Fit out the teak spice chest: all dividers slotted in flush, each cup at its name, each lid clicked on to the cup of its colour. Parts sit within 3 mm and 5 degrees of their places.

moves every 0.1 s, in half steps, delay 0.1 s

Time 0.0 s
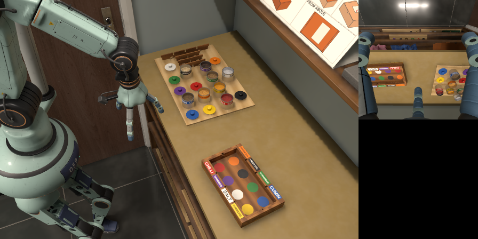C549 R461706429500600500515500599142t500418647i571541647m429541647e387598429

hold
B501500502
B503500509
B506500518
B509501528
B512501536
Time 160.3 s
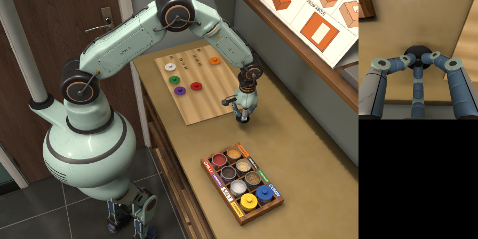C549 R556755468501600501510499600012t500487645i512507646m488507645e495631462

R489486394498502501500
R489486396
R489486394500502500500
R489486394500504500500
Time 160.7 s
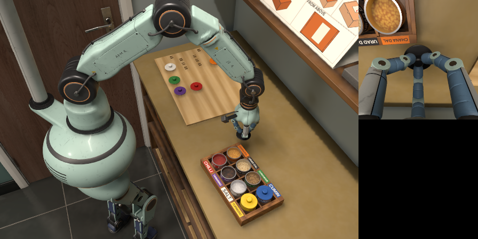C549 R554751445500600500511500599012t500487645i512507646m488507645e494627449

R490486397
R491488404
R492502427
R494514452498502501500
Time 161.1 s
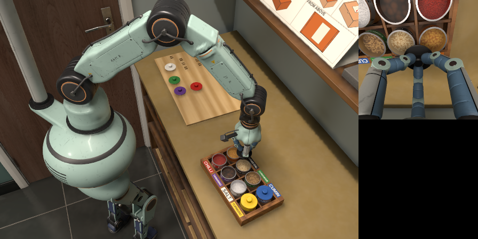C549 R552749423500600501513499599012t500487645i512507646m488507645e492625437

R497512479
R499504494
hold
hold
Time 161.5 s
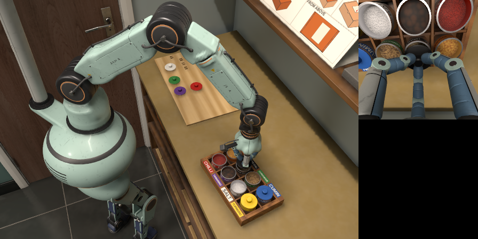C549 R551750416500600500514500599012t500487645i512507646m488507645e492627434

R500508500499500503500
R501516497
R501518497499500503500
R499514498
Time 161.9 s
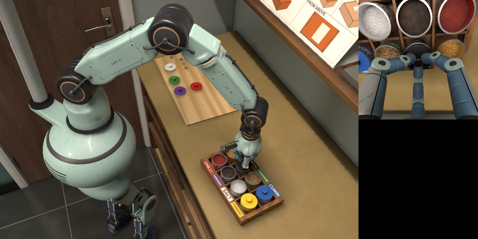C549 R551753416498600499514501599012t500487645i512507646m488507645e493628434

R498514501
R500516500
R500516500
R500520500
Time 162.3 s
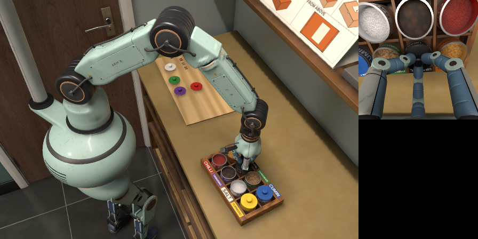C549 R551755416498600499514501599012t500487645i512507645m488507645e494630433

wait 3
R500510500
R500502500t500513494i483490490m517490490
R500500500t500504498i494496497m506497497
R500498500t500499500i501500500m499500500
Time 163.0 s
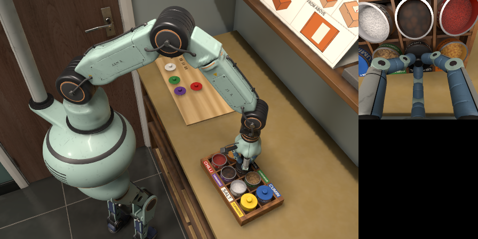C549 R551755416498600499514501599012t500486645i512507645m488507645e494630433

R500496500t500497500i502502500m497502500
R500496500t500496500i504502500m496502500
Rt500490500i508505500m492505500
R500498500m493504501
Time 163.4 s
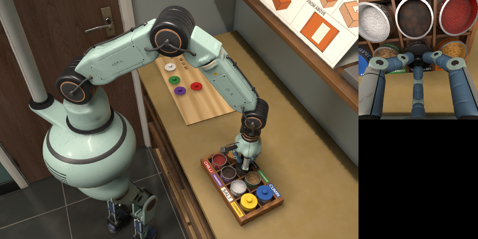C549 R551754416498600499514501599018t500483646i515509646m485508645e494630433

Rm495503501
Rt500498501
R500498500t500503501i497498501m503498501
R497480503m504498500
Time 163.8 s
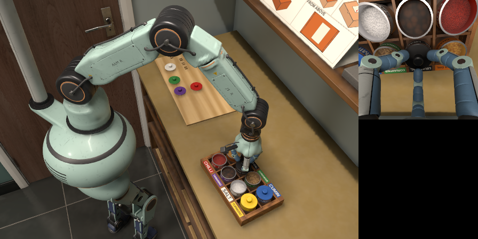C549 R551754416498600499514501599035t500474646i522513646m478512646e494630433

R495464513500498500500t500505500i496498500m504498500
R486468543500494500500t500504499i496498498m504498498
R477482573500492500500t500507497i492495496m508495496
R470496592500492500500t500501500i499500500m500500501
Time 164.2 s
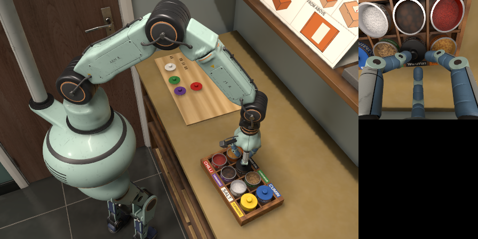C549 R549748420498600499512501599025t500479647i518510646m482510646e491625436

R467506599500492500500m498501502
R468510601502492499500i503502502
R467510604502492499500
R466512602500490500500
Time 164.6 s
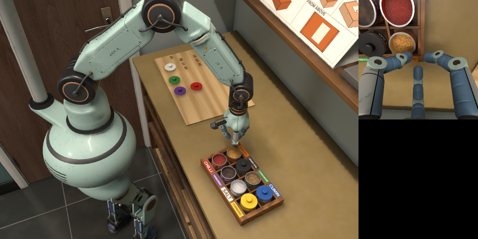C549 R543749441499600499506501600022t500481646i516510646m483509647e488620448

R466512602500490500500
R465512605503492501500
R467512604503492501500
R468512601502490499500
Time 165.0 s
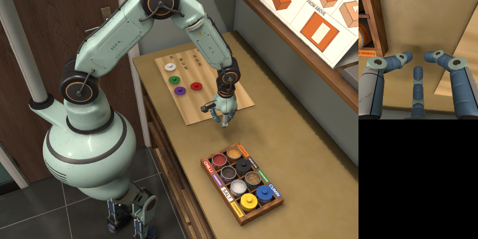C549 R535751464499600499499501600023t500480647i517510646m483510647e485618461

R466512602502490499500
R466510602502492499500
R466510602502492499500
R466512602501490502500
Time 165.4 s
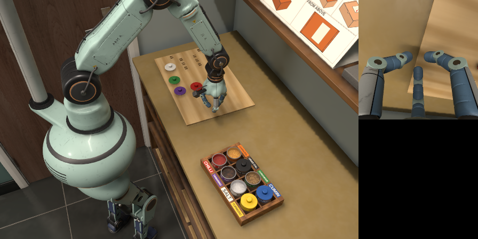C549 R528754487500600499492501600023t500480647i517510646m483510647e482619474

R467512604501490502500
R468512601502492499500
R467512599502492499500
R466512602502492499500
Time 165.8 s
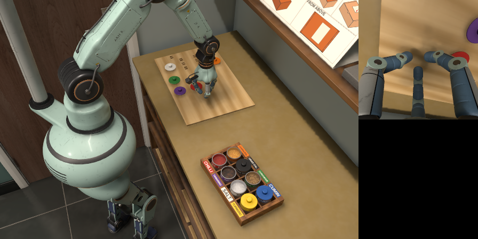C549 R520756509500600499485501599023t500480647i517510646m483510647e478622487

R467514595502492499500
R477520571503492501500
R485524546503494501500
R494516522
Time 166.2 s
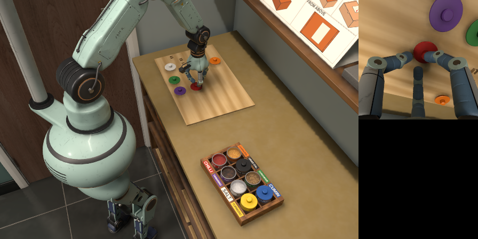C549 R513760529500600499479501598023t500480647i517510646m483510647e475626498

hold
hold
R501500497500500500500
hold
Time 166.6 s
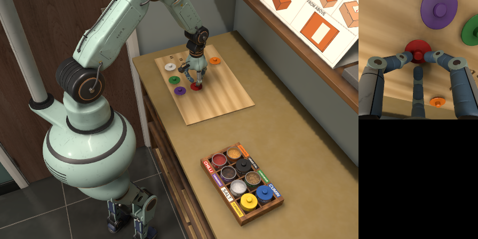C549 R513762532500600500478500598023t500480647i517510646m483510647e475628500

R500502500
R500512500
R499522498t500505500i496497500m505497500
R499524498
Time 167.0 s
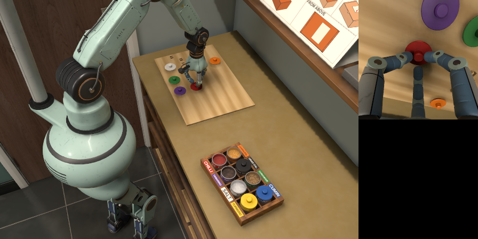C549 R513764532500600500478500598023t500481647i517510646m483510647e475629500

R500520500t500505500i496497500m505497500
R500512500t500505500i498499500
Rt500507497i491495495m509495495
Rt500513492i482490489m517490489
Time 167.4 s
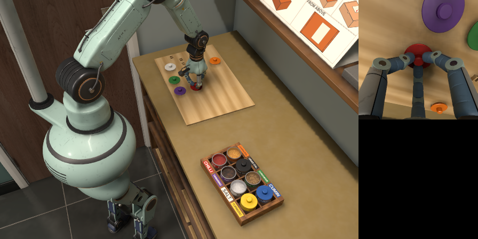C549 R513766532500600500478500598015t500485647i514508647m487507647e477631501

Rt500518489i476486483m524486483
R500504500m523487484
hold
R499500498m522488485
R501484488
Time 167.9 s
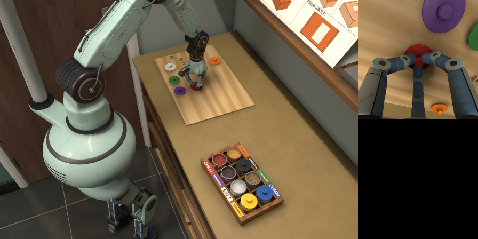C549 R513767532500600500478500598011t500487646i513508646m489506646e477632501

R504466474
R510462443
R513472414500502500500
R517480399
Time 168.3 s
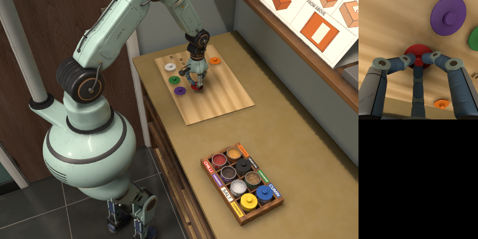C549 R514761525500600500478500598011t500487646i513508646m489506646e476626496

R518484396
R516486397498502501500
R515488395
R515488395
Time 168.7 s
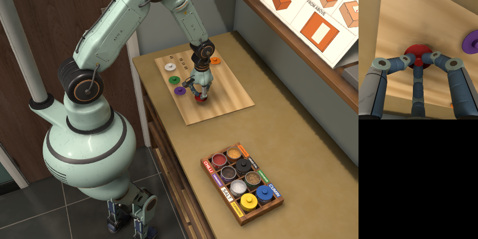C549 R517757503500600501480499598011t500487646i513508646m489506646e478620483

R516486397
R517486399500502500500
R516488397
R517488394497502499500
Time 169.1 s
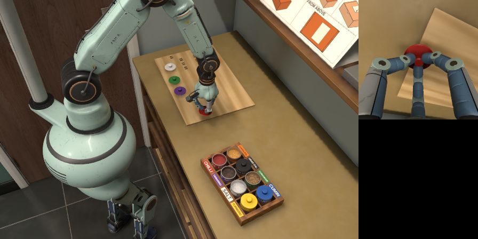C549 R521755480500600501480499598011t500487646i513508646m489506646e481616470

R517488394i478485484m522489485
R516488397498502501500
R517486394
R517486394
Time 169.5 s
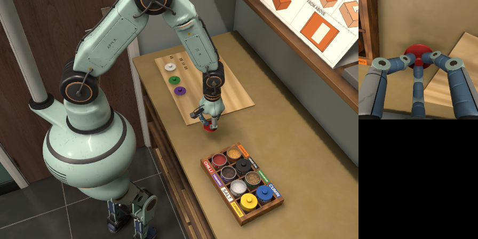C549 R525752457500600501481499598011t500486646i513507646m489507646e482614457

R516488397
R517490399
R514492407498502501500
R511502430
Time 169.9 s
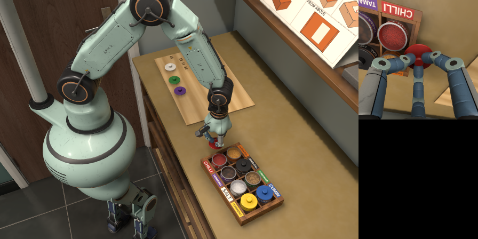C549 R528749434500600501482499598011t500486646i513507646m489507646e482614444

R507514456
R504512479
hold
R500500500499502498500i477487484m521488486
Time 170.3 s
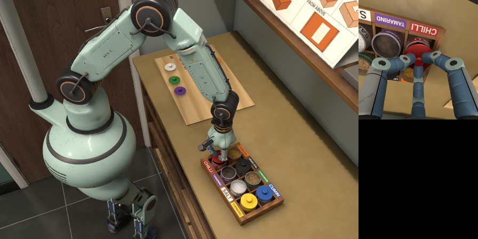C549 R530751422499600500482500598011t500486646i513507646m489507646e484617437

hold
hold
R502506504498500501500
R500514504
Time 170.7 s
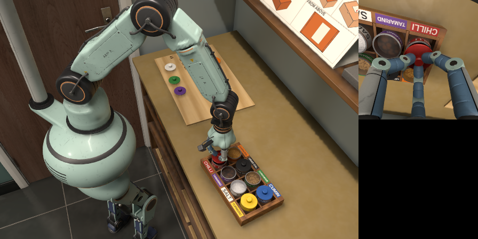C549 R530751422500600500483500599011t500486646i513507646m489507646e484616437

R499516503
R498514501501500502500
R500514500
R500514500
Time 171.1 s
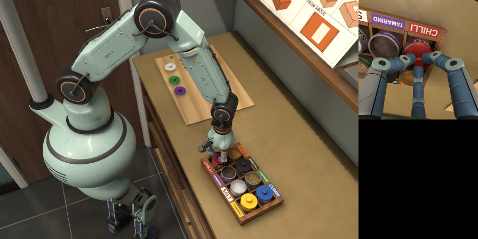C549 R530754423499600499483500599011t500486646i513507646m489507646e486618437

R501514502
R500518500
R500520500i477487485m522487485
hold
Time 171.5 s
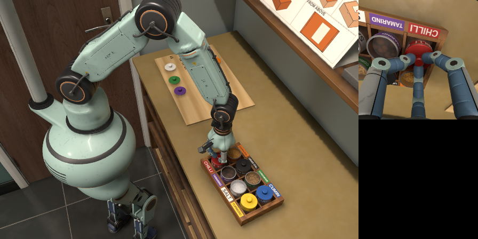C549 R530755423499600499483501599011t500487645i513507645m489507645e486619437

hold
R500508500
R500500500t500513493i482490489m517490489
R500498500t500504498i494496497m506496497
R501496502t500499500i501500500m499501500
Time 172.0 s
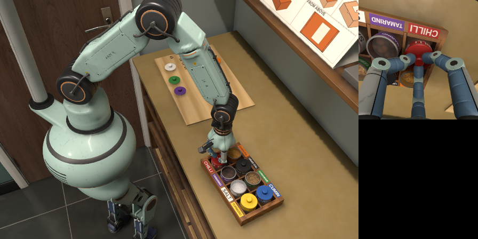C549 R530755423499600499483500599012t500486646i513507646m489507646e486619437

R501494502t500497500i502502500m497502500
R500494500t500496500i504503500m496502500
Rt500490500i508505500m490505500
Ri507504500
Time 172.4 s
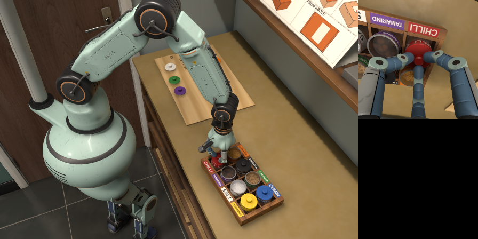C549 R530754423499600499483500599020t500482646i517510646m485509646e486618437

hold
hold
R499480503t500504501i497498501m503498501
R497462512500498500500t500504501i497498501m503498501
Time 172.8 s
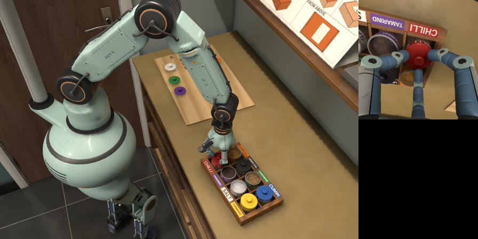C549 R530753423499600500483500599035t500475646i523513646m478513646e486618437

R485468541t500504500i496498500m504498500
R476482569500498500500
R469496590500496500500t500506498i493496497m507496497
R464508598500496500500t500502499i497499499m503498499
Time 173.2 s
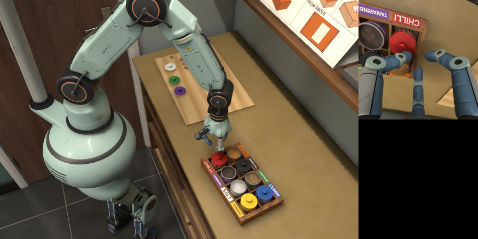C549 R526747434499600499482501598026t500479646i519511646m482511646e481613443

R463514601500496500500t500504499i494497498m506497498
R465514600t500498501i502501501m498501501
R464512603502498499500
R465512600503496501500
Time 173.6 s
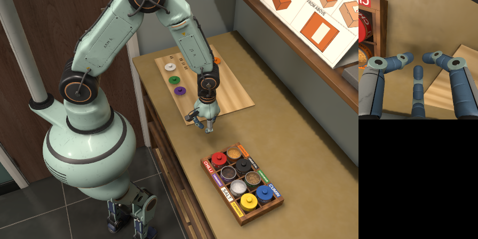C549 R518750456500600498479501598019t500482646i515509645m485509645e478611456

R463514601503496501500m498501501
R465514600
R465514600502496499500i500500501
R464512598
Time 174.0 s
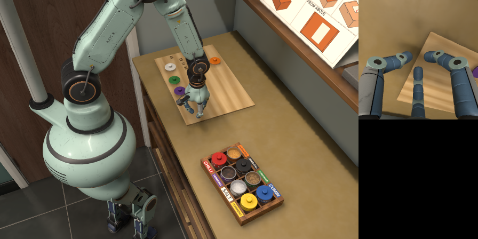C549 R510753478500600499477501597023t500480646i517510646m483510646e476611469

R463512601501496502500
R466514602501496502500
R466514602
R465512600502498499500
